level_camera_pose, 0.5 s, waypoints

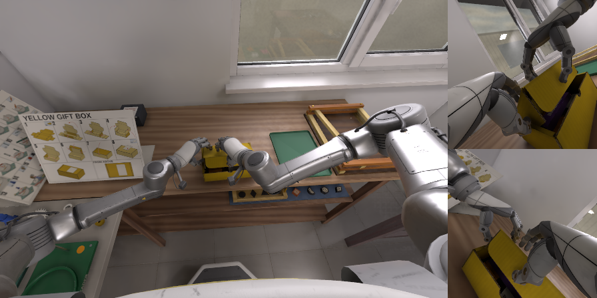R 1 574 427, -20 92 34, -47 -40 79, 53, tips 13 16 134, 25 86 135, 6 85 135, -11 86 132. L -79 605 457, 43 79 44, -41 61 -68, 44, tips 15 -24 130, 25 -83 135, 6 -84 135, -11 -84 132. Base. Camera 702, 0 78 63, 100 0 0
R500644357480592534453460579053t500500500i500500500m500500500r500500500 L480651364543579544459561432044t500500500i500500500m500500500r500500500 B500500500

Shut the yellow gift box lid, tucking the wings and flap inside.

R500651356480592534453460579040t501505499 L480653364544578544459561433017t499489502i500517498m500512499r500511500
